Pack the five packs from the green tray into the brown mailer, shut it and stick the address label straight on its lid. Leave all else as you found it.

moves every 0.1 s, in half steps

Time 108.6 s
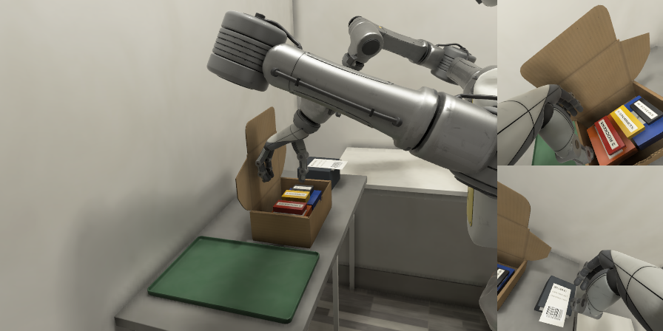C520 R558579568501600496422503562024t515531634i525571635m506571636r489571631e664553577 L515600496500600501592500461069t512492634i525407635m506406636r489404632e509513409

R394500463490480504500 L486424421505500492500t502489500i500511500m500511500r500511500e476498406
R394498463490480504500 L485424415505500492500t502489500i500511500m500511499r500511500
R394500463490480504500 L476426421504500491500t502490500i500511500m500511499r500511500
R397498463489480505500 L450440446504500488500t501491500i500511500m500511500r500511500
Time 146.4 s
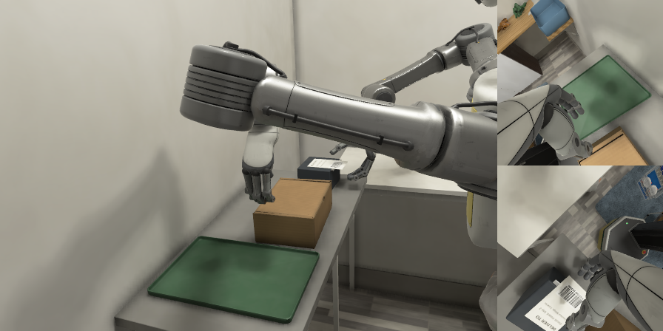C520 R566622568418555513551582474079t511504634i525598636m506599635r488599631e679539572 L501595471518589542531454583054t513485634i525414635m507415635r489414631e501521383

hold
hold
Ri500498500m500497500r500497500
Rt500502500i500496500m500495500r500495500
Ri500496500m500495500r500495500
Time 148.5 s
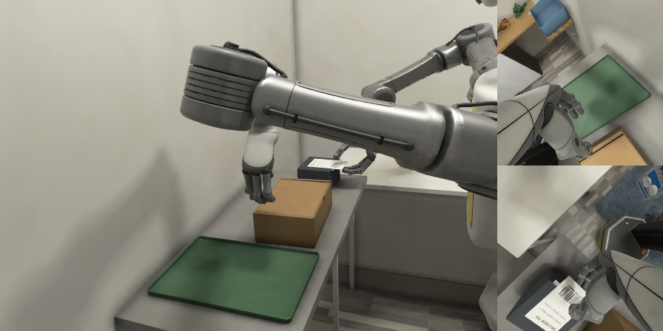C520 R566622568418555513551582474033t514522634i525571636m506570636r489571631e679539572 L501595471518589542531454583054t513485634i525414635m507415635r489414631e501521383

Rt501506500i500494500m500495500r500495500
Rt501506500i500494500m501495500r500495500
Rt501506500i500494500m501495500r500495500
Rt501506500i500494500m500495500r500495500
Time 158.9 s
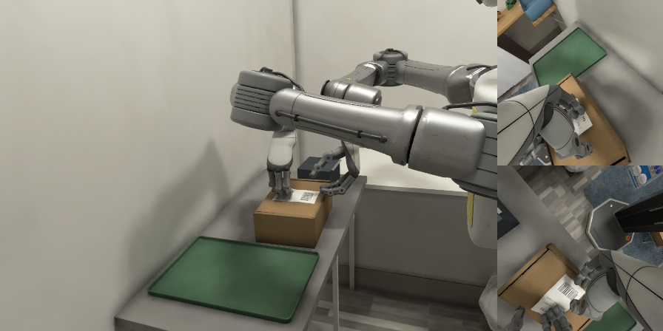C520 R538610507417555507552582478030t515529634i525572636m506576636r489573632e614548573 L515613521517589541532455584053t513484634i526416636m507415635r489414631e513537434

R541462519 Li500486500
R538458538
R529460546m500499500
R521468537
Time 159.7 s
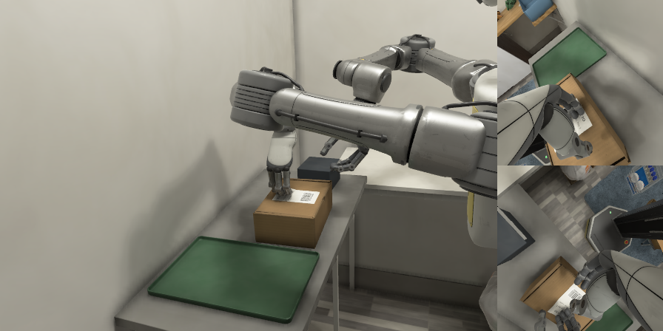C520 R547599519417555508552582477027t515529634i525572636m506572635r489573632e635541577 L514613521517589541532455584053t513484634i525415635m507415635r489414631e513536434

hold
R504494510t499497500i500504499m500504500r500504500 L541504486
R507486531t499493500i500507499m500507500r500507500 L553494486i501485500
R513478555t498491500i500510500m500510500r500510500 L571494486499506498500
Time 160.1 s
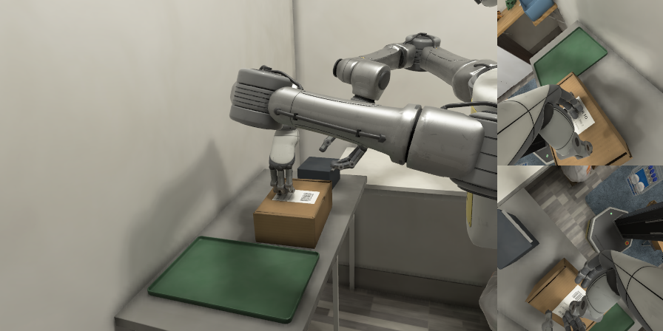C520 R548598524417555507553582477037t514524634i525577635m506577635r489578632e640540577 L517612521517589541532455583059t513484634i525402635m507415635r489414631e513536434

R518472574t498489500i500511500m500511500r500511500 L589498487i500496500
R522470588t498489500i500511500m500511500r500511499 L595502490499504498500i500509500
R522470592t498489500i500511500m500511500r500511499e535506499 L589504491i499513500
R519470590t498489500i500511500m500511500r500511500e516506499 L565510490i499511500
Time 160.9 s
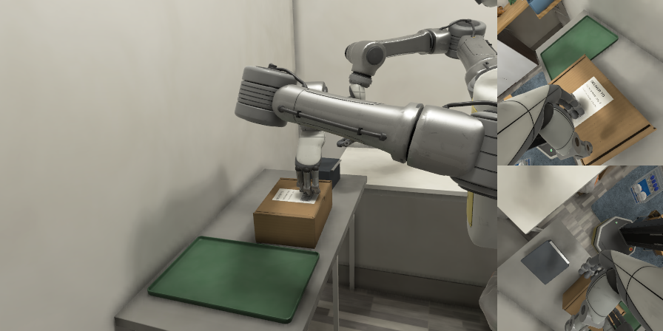C520 R554588555417556507553582477092t510497634i525606635m507605635r489606631e670534573 L532614518518589542532455583052t513484634i525417635m507415635r489414631e515535437

Rt499491499i500508500m500509500r500509500 L486506459e484532489
L482504460i500497501
L484504470i500496501m500499500
R502498499i500501500 L493506497i500496501
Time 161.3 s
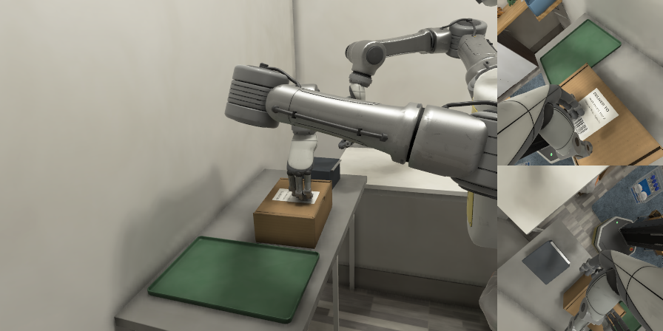C520 R554588555417556508553582477104t509490633i525612635m507612635r488613631e671533573 L527614513518589542532454583052t513484635i525418635m507415635r489414631e511534431

L502506525i500494500
L508506540497504499500i500494500
R503498501 L507508538499506498500
L498510520i501496501
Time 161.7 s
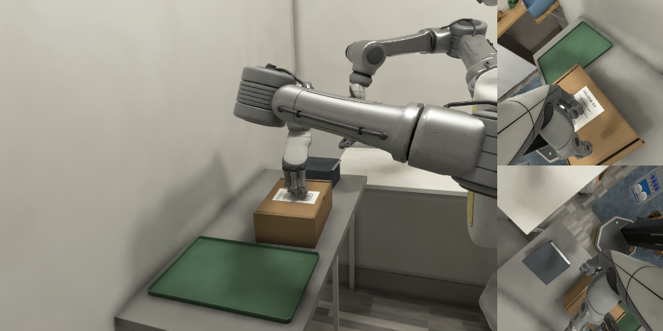C520 R554588556417555508553582477104t509490633i525613635m507612635r488613631e671533573 L524614521518590540532456584053t513484635i524415635m507414635r489414631e515535436

L489510497
L483510477500506500500
L483510466i502494501
L490508461i502492501
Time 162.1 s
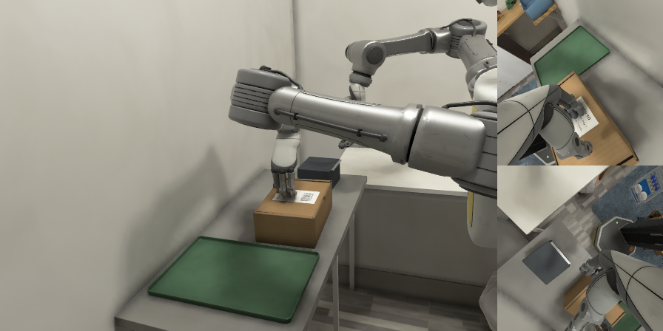C520 R554588555417556508553582477104t509490633i525613635m507612635r488613631e671533573 L517614519518589541532455584052t513484635i524418635m507414635r489414631e512536433

L497508464
L510510475i501491500
L520510483i501491500
Li501490500
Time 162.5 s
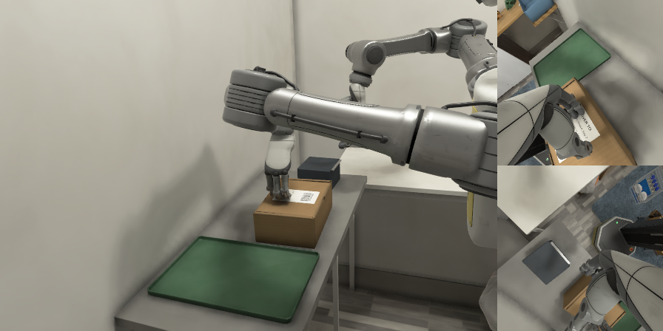C520 R554588555417556508553582477104t509490633i525613635m507612635r488613631e671533573 L513613515517589542532455583052t513484635i525417635m507414635r489414631e510535429

hold
Li501490500
Li500489500
hold
R501496502
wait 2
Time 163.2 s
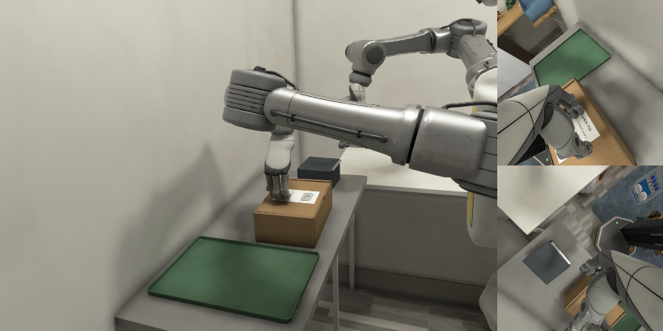C520 R554588556417556508553582477104t509490633i525613635m507612635r488613631e671533573 L513613515517589541532455583053t513484635i525415635m507414635r489414631e510535429

Li501489500
hold
L526502486t500503499i500485500m500497500r500497500
L523488481t499507499i500481499m500493500r500493500
L519472469t498510499i500479498m500490500r500490500
L515458455t498511500i500487499m500489500r500489500
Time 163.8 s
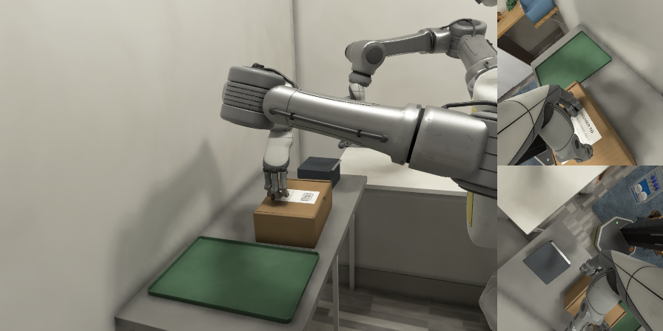C520 R554588556417556508553582477104t509490633i525613635m507612635r488613631e671533573 L511610513517589542532455583072t512490634i525397634m507408635r489407631e509533426

L513452438499506498500t498511500i500498501m500489500r500489500
L512456417t498511500i500501501m500489500r500489500
L511462405t498510500i500499501m500489500r500489500
L509464402496506498500t499509499i500495500m500490500r500491500
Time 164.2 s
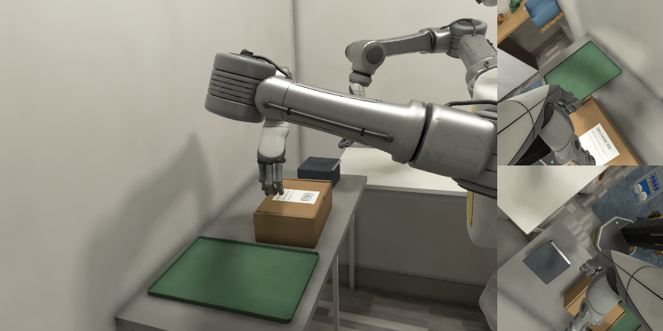C520 R554588556417555507553582477104t509490633i525613635m507612635r488613631e671533573 L508599499517589543531454583095t510504634i525392635m507394635r489393632e505526412

L507464401t499506499i500495500r500494500
L505462402497504499500
L507464406e489504448
L506466411
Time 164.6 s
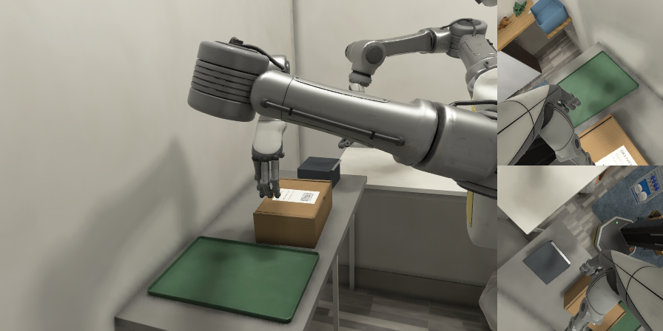C520 R554588556417556507553582477104t509490633i525613635m507612635r488613631e671533573 L506590480517589543531454583104t509510633i525387635m507387635r489387632e502520392

L506470427
L506478446
L508490467
L509498485
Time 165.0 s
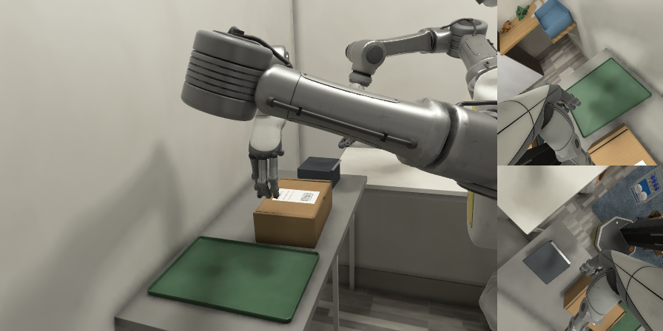C520 R554588556417556508553582477104t509490633i525613635m507612635r488613631e671534573 L505585468517589542532454583104t509510633i525387635m507387635r489387632e503517381

hold
hold
hold
hold
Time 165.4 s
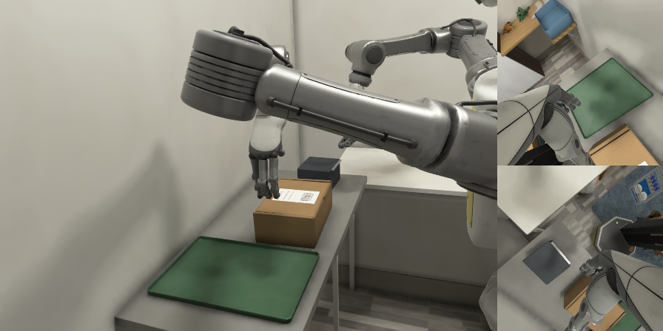C520 R554588556417556508553582477104t509490633i525613635m507612635r488613631e671534573 L505585468518589541532455583104t509510633i525387635m507387635r489387632e503517380

hold
L508500497
hold
hold
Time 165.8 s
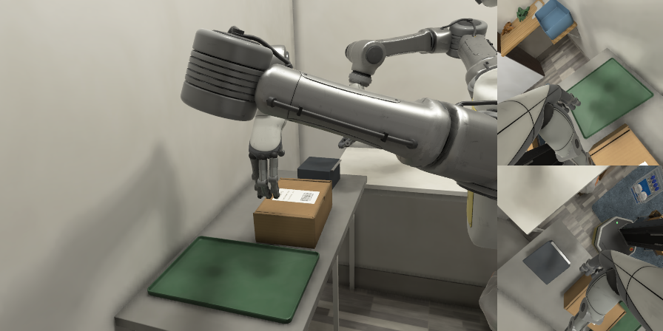C520 R554588556417556508553582477104t509490633i525613635m507612635r488613631e671534573 L505585468518589541532455583104t509510633i525387635m507387635r489387632e503517380

hold
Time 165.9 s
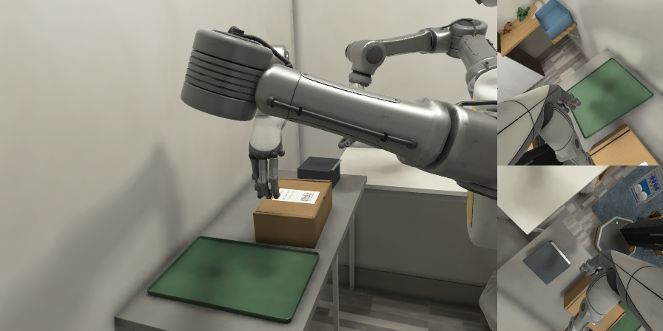C520 R554588556417556508553582477104t509490633i525613635m507612635r488613631e671534573 L505585468518589541532455583104t509510633i525387635m507387635r489387632e503517380

hold
L508502497
done
